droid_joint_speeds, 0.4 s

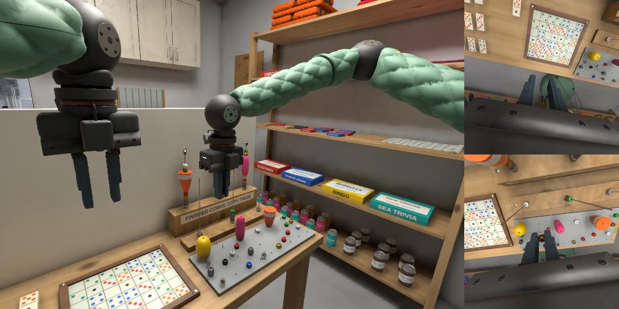R joints 118 13 -112 105 114 -70 74, 658 134 159, 0 0 -100, 14 -99 0, 12. L joints -45 105 62 125 108 -97 52, 568 410 257, 0 0 -100, 5 -100 0, 24. Torso joints 539. Camera 215 438 401, 77 -58 -25, -60 -80 3

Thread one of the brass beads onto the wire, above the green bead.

[0.13, 0.20, 0.04, -0.09, 0.14, -0.20, -0.11, 1.00, 0.00, 0.00, 0.00, 0.00, 0.00, 0.00, 0.00, 0.78, 0.001]
